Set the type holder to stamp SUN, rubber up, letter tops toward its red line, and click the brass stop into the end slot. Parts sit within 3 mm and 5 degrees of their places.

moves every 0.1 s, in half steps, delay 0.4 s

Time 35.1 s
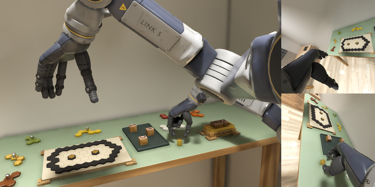C515 R533602469500600500404500529017t515524624i515569625m507544574r490540566l479539560e611581416 L464535381500600500583500444096t515512623i521394624m504394625r487393622l472396602e543529377

Ri500498501
Rt500503500i500496500l499500500
Rt500504499i500496499
R501496498t501512497i502488496m501500497r500500497l500500498
R503484499t502519493i503481492
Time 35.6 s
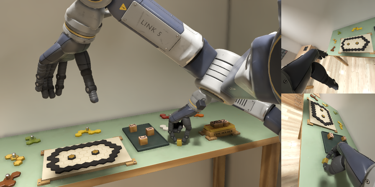C515 R533608469500600500405500530008t515530624i515563625m506544574r490541566l479539559e612582414 L464535381500600500583500444096t515512623i521394624m504394625r487393622l472396602e543529377

R509470500502504501500t502520493i503480492m500500497r500500497l501501497
R530458511502516501500t502521492i504480492m500500497r500500497
R555452520500528500500m500500497r500500497l501501497
R569448527500534500500m500500497r500500497
R574448530500536500500m500500497r500500497l500500498
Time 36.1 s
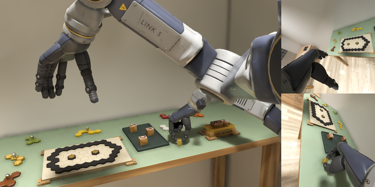C515 R533607469500600500405501530005t515532624i516561625m506544573r490541565l479539559e612582415 L464535381500600500583500444096t515512623i521394624m504394625r487393622l472396602e543529377

R576454531498538499500t503520493i501479492m500500497l500500498
R576460531498538499500m500500497r500501497l500500498
R576474531500538500500
R578486532501538498500t504520493m500500497r500501498l500501498e511500492
R578494532501536498500e511500492
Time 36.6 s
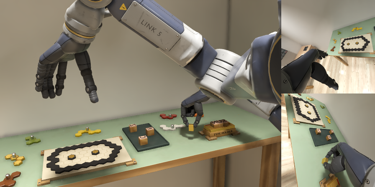C515 R545595475500600501414499550003t514533624i518560625m506544568r490541560l479540555e613582413 L464535381500600500583500444096t515512623i521394624m504394625r487393622l472396602e543529377

R576498531500536500500m500501498r499501499e506500492
R576500531500538500500e505502494
R574500530501538498500
R564506525501532498500
R548516519500524500500
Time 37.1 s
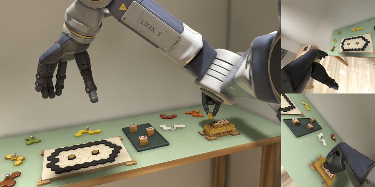C515 R569588485500600500440500580004t515533624i516560625m506544564r490542557l478541552e616582411 L464535381500600500583500444096t515512623i521394624m504394625r487393622l472396602e543529377

R529536510500514500500
R513548502
R502532496
R499508497
hold
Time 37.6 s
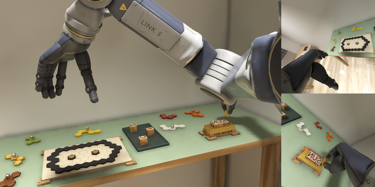C515 R586590493499600500468500595004t515533624i516560625m506545563r490542556l478541551e616583408 L464535381500600500583500444096t515512623i521394624m504394625r487393622l472396602e543529377

hold
hold
hold
hold
R500498496
R496500496502502501500
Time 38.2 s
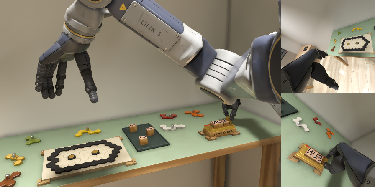C515 R588597493500600500470500595004t515533624i516560625m506545563r490542556l478541551e614584404 L464535381500600500583500444096t515512623i521394624m504394625r487393622l472396602e543529377

R496502496501502503500
R496504496
R499506497
R501508498
R502508496
R502506496
R501506498
